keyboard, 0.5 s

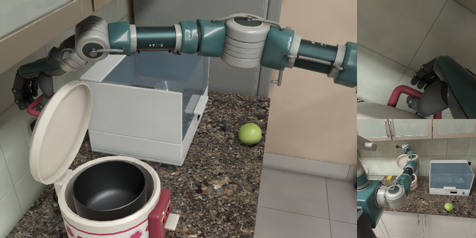R -333 427 720, -29 95 -13, -92 -24 30, 21, tips 15 29 124, 21 65 125, 4 65 125, -13 66 121, -27 68 109. Camera 1687, 0 54 84, 100 0 0

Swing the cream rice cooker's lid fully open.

> d12 r44 i5 e2 j10 thumb -1 -2 0
